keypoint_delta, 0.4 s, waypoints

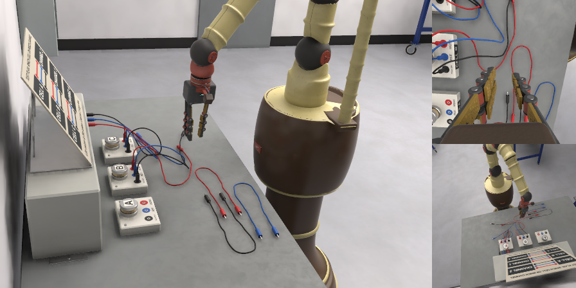R -13 729 1420, -4 100 9, 92 1 39, 30. Base. Camera 1736, 4 48 88, 100 -8 0

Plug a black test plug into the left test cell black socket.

R501500503501501499502501495 B500500500
